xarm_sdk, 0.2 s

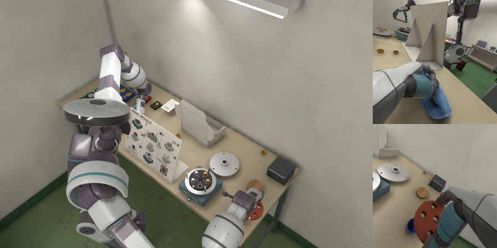R 697 -126 960, 0 1 -100, 71 71 0, 119, tips 22 -12 152, 30 129 154, 6 128 155. L 45 667 830, -68 -32 -66, -43 90 0, 0, tips 44 -96 117, 40 -136 150, 7 -50 80. Base. Camera 388 -939 2440, 2 69 -72, 100 -7 -4
right.set_servo_cartesian([696.9, -126.1, 960.0, 179.8, -0.2, 135.1])
right.set_gripper_position(850)
right.move_thumb(21.8, -11.5, 151.8)
right.move_index(30.0, 128.5, 153.6)
right.move_middle(5.9, 128.1, 155.0)
left.set_servo_cartesian([44.9, 666.7, 829.8, 179.7, -48.8, -154.4])
left.set_gripper_position(0)
left.move_thumb(44.2, -95.8, 117.0)
left.move_index(40.2, -135.9, 149.5)
left.move_middle(7.5, -49.7, 80.0)
base.move(0.0, 0.0, 0.0)

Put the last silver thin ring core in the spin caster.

right.set_servo_cartesian([696.8, -126.0, 960.8, 179.8, -0.2, 135.1])
right.set_gripper_position(749)
right.move_thumb(21.1, -4.5, 152.7)
right.move_index(29.5, 117.8, 156.5)
right.move_middle(5.3, 122.9, 155.4)
left.set_servo_cartesian([43.7, 665.2, 828.3, 179.7, -48.8, -154.5])
left.move_thumb(43.9, -95.6, 117.3)
left.move_index(40.3, -136.3, 149.9)
left.move_middle(7.4, -49.2, 80.6)
base.move(-0.2, 0.0, 0.0)
